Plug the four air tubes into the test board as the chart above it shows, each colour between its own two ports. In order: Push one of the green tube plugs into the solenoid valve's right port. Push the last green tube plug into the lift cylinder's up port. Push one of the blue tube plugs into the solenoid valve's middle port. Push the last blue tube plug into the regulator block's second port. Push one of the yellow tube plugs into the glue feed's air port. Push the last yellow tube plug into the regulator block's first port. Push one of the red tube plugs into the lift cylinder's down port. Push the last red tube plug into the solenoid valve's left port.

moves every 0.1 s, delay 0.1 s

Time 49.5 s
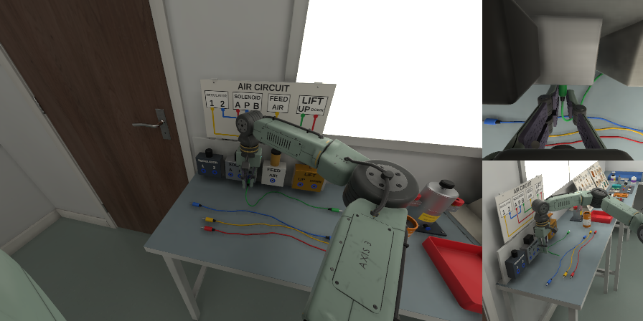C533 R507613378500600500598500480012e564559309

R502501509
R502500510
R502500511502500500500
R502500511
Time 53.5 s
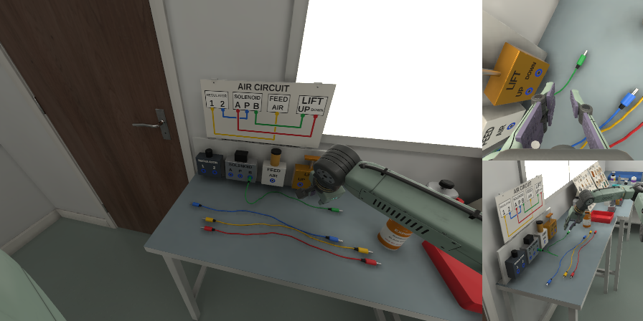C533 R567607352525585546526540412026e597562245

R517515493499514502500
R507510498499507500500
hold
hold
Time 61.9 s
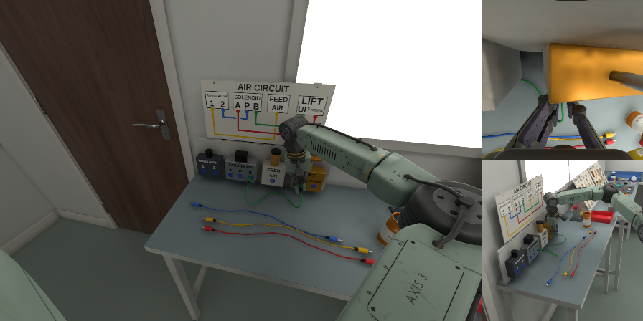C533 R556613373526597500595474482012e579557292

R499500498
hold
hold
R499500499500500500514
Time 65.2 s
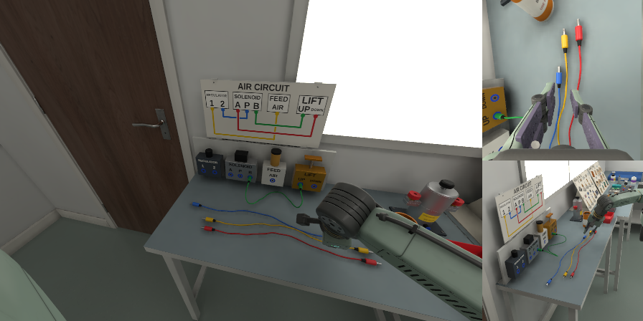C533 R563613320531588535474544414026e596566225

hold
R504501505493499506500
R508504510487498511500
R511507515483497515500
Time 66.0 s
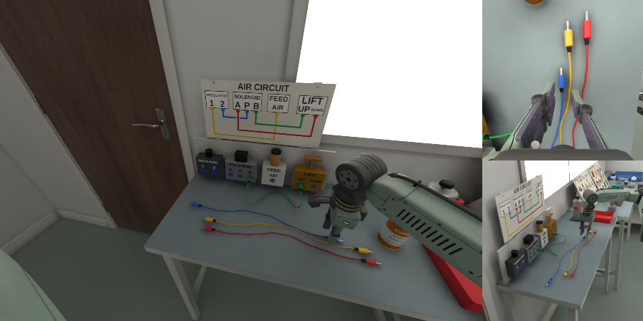C533 R568617327507599509470510405026e598568239

R502514501
R501511500
R500507500501500499474
hold
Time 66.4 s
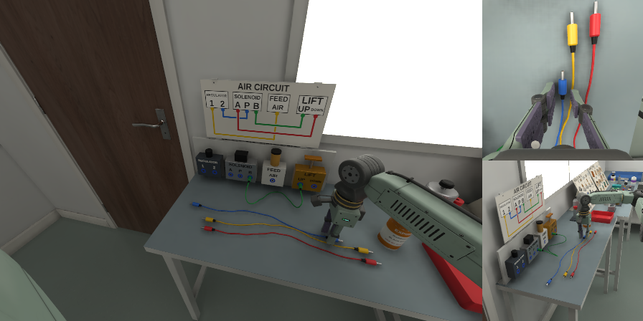C533 R569623329500600500471500404026e599571244

hold
hold
hold
hold
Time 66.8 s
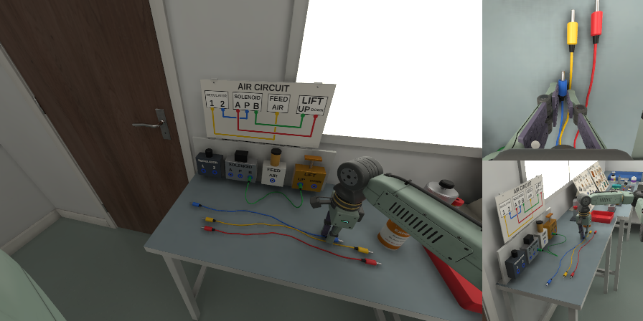C533 R569624329500600500471500404013e599572244

hold
hold
hold
hold
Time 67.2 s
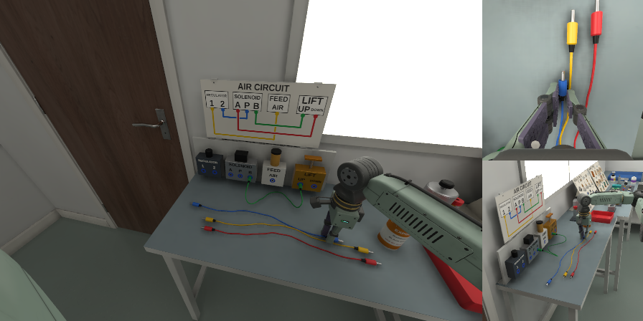C533 R569624329501600500471500404013e599572244

hold
hold
R500494500
R499486501501499500500
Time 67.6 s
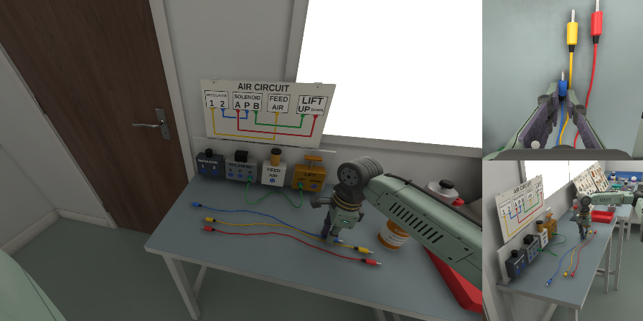C533 R569624329501600500471500404012e599572244

R491478504504495499500
R480474509508489498500
R467475515513482496500e498491505
R457479520516476494500e499493508
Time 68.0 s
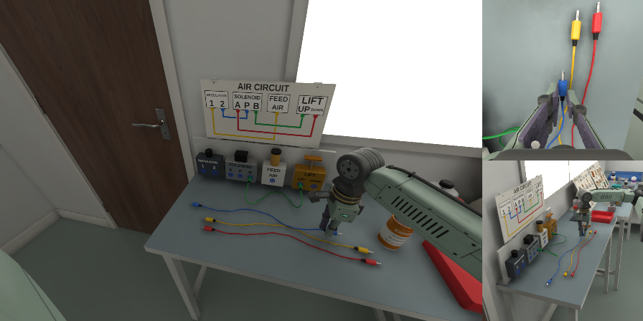C533 R565616331502600506478506403012e598569244

R451484522517473491500
R449488523515472490500
R449491524512471489500
R449492525508470488500e491489541
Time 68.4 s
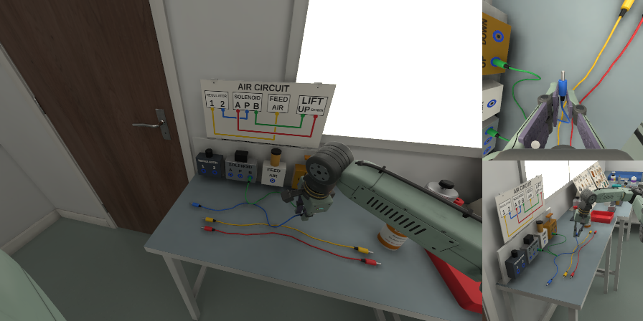C533 R546609339507595530517528406012e597566251

R449494525503470488500e485483548
R449496525499470488500e479481553
R450498525493470490500e474485557
R451500526489470492500e468489559
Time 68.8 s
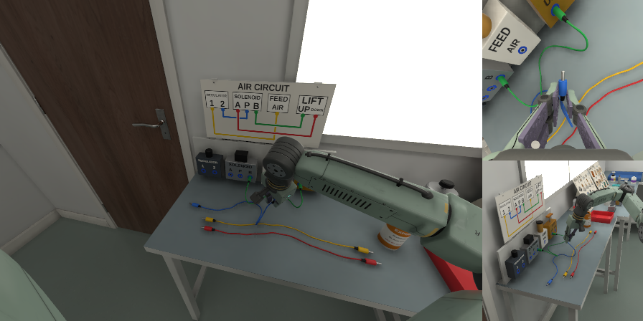C533 R524606350508592539560526424012e591560271

R452502529485471494500
R455504530483473495500
R460507531483474498500
R469510530485477500500
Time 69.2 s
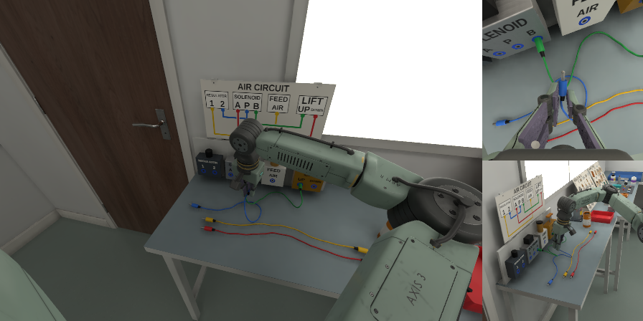C533 R504607361505598521588506453012e575557297

R481512529487482501500
R491513526490487501500e475510523
R499509520495493501500
R503503515
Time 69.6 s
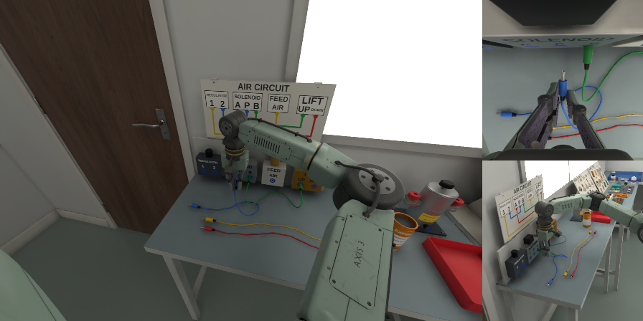C533 R495612373501600501598499478012e561563312

R503500511
R502500508
R501500504501500500500
hold
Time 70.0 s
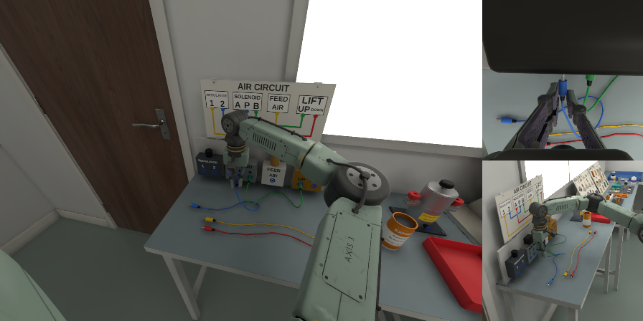C533 R495613378500600500598500481012e558564314

hold
R502499502
R503498505
R502499505
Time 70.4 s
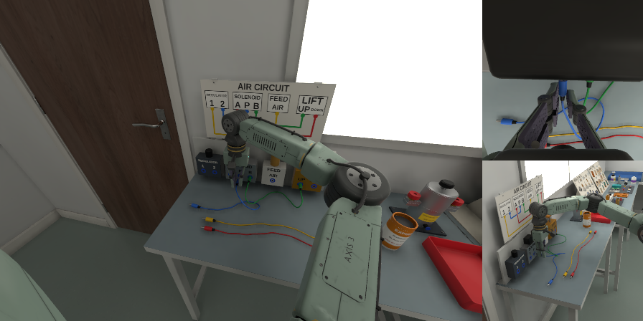C533 R496612379500600501598500481012e558564314

R501500504
R501500505
R501500507
R502500509
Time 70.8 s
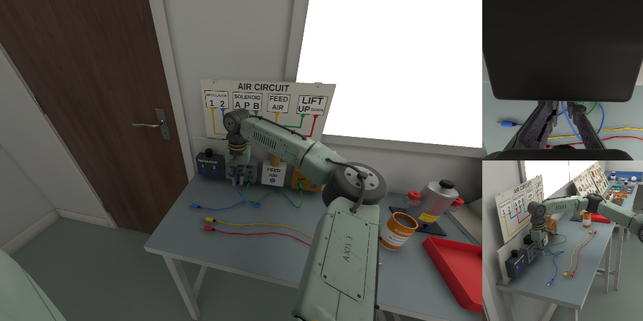C533 R497612381500600501598500481012e557564315

R503500510
R503500510502500500500
R503500510
R503500511
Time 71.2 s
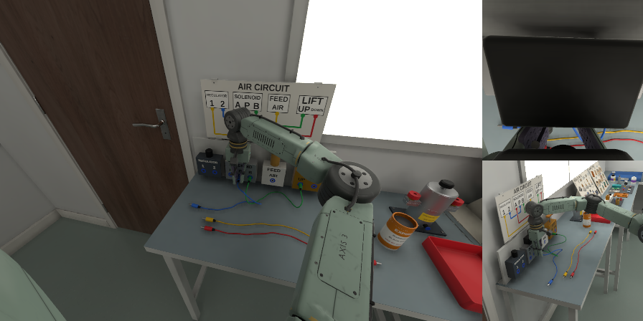C533 R497612384500600500598500481012e555565316

R503500512503501499500
R504500512
R504500513
R504500512
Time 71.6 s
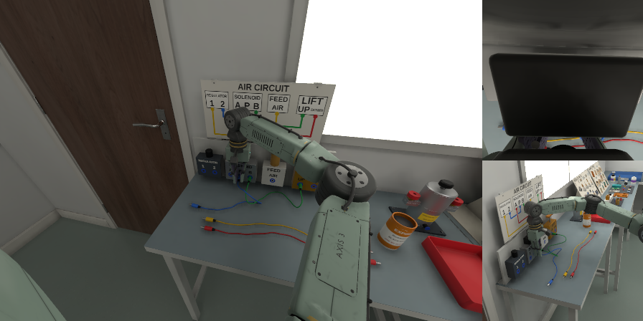C533 R497612385501600499598499481012e554565317

R504500513
hold
R504500511
R503499506504501500500e504496497
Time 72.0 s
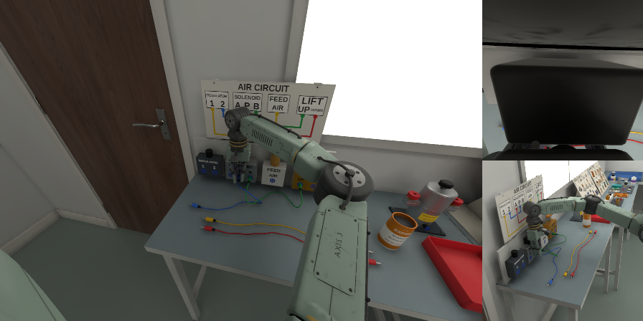C533 R497612386501600498598499481012e553565318

R502499501e505496497
R501499499503501500500e505496496
R501499498
hold
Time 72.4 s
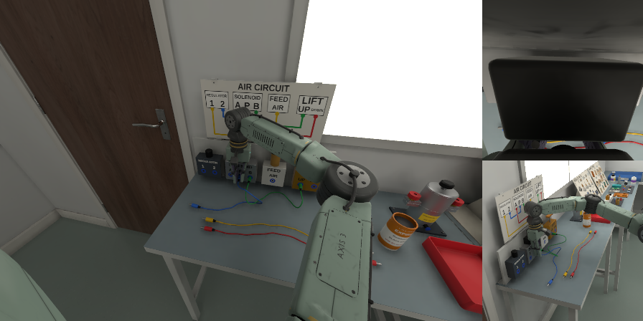C533 R497612385500600500598500481012e555564316

hold
R500499499499500500514
hold
hold
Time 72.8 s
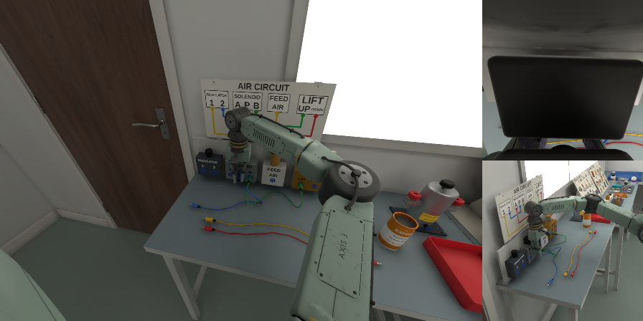C533 R497612385500600501598500481013e555564316

hold
hold
hold
R500499499
R500495498
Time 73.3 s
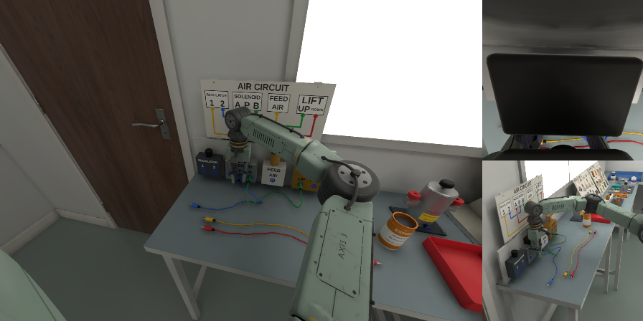C533 R497612385500600500598500481026e555564316

R499490497501500500500
R498488494503497500500
R496489491506493499500
R492489487510487499500
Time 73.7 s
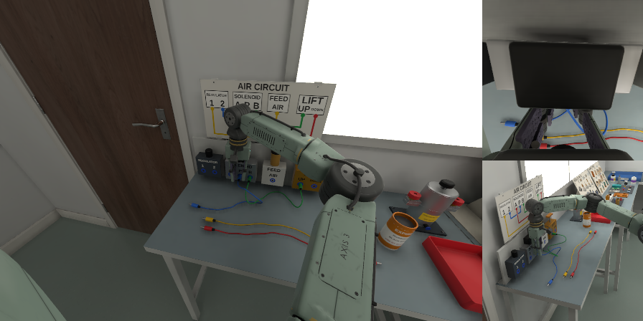C533 R497609383500600502598500482026e556562315

R487489483514482499500
R483491480517478498500e521492482
R480493478518476497500
R478496478518475496500
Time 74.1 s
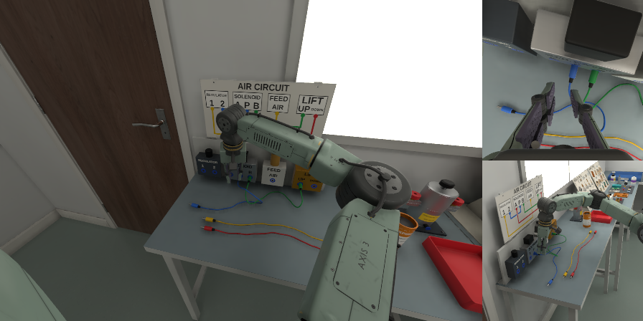C533 R492604376499598522600499507026e563560309

R477499477517474495500
R475502477515473493500e508498492
R475503477513473492500e504497495
R475504478511472491500e501498498
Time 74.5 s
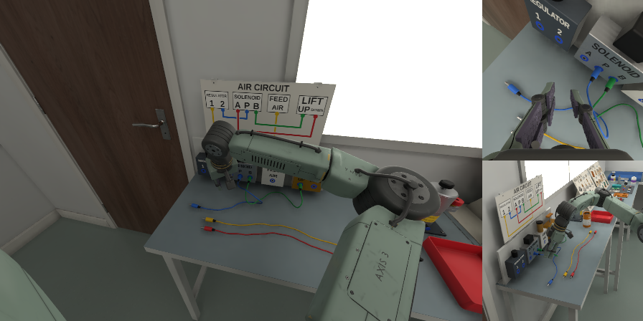C533 R482604367494589544590485541026e568559304

R476506478508471490500e499501501
R475508478505470490500e497501503
R476510479502471491500e497503504
R479512481500473492500e497505505
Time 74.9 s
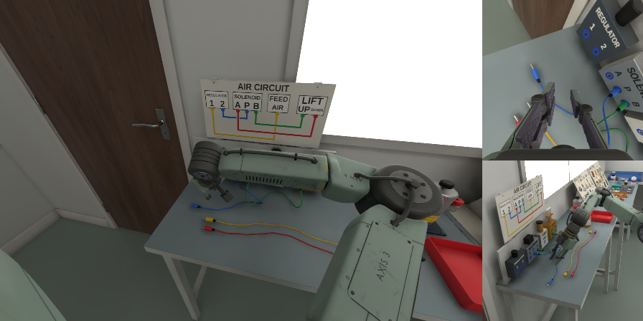C533 R472606357486585552563467571026e568558304

R483513485499476493500e498507505
R489513491499482496500e499507503
R494511495499487497500e501508502
R498506498499493499500e501504500
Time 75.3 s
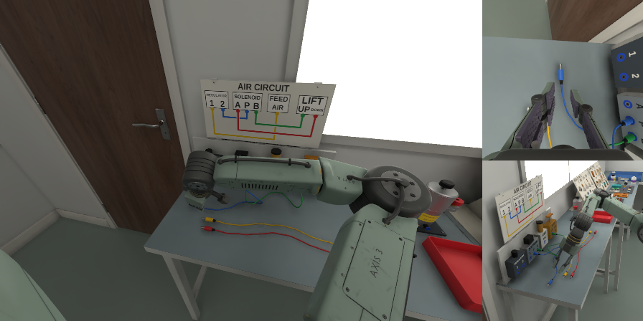C533 R464611351478586545531462587026e567561306

Re500502500
hold
hold
R498503506492502497500
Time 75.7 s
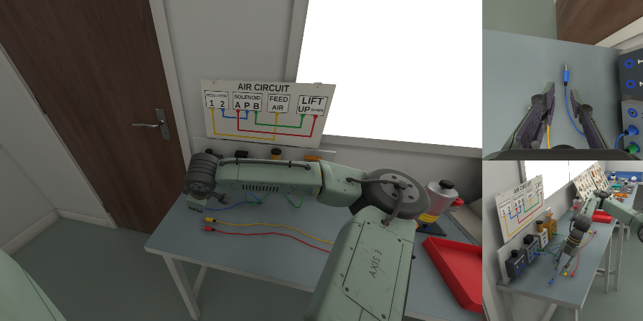C533 R464613350476587543525463589026e567562306

R495505512484504494500
R492508517479504493500
R491511519479504493500
R492515516480504492500
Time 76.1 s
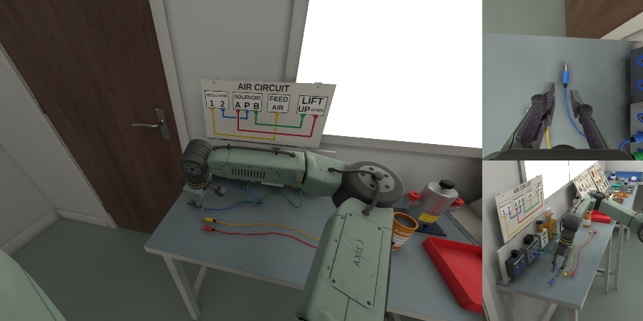C533 R462615355483595526527479594026e559561313

R494518511482504493500
R497518506489503496500
R500515502496501499500
R501510500
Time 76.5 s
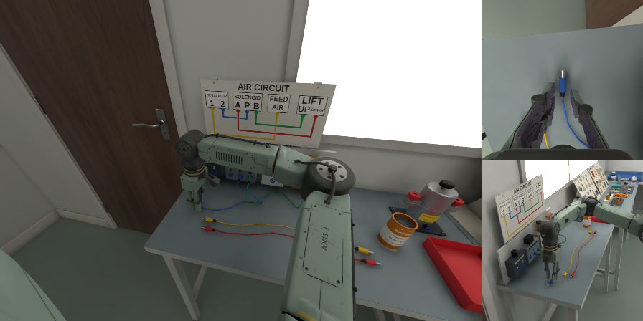C533 R459622360493600502531500595026e546565321

R500507500501500500474e500500500
R500504500
hold
hold
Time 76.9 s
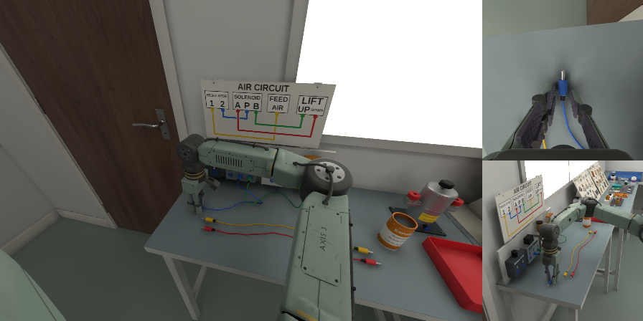C533 R459625360493600502531500595023e546566322

hold
hold
hold
hold
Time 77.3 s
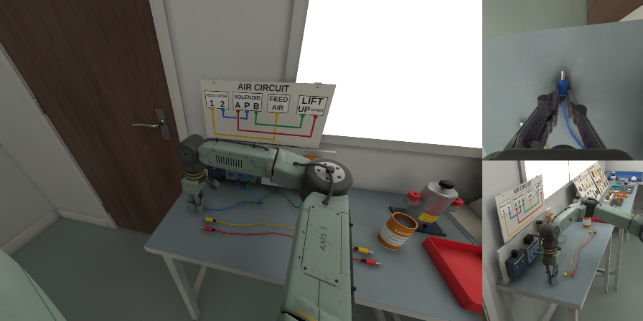C533 R460625360493600502531500595013e546566322

hold
hold
R500495501
R501488501501501500500
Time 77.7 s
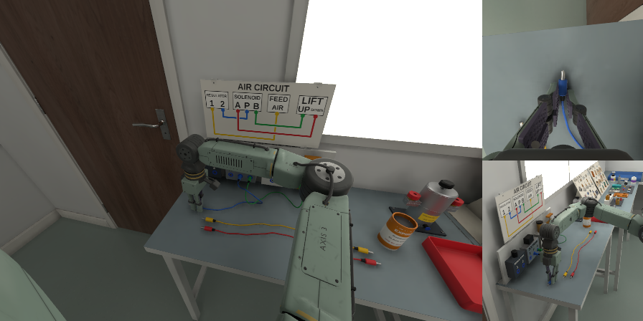C533 R460625360493600502531500595012e546566322

R501484501504505502500
R501484501509511504500
R501483504514518507500e517485487
R501482506517523510500e520484484
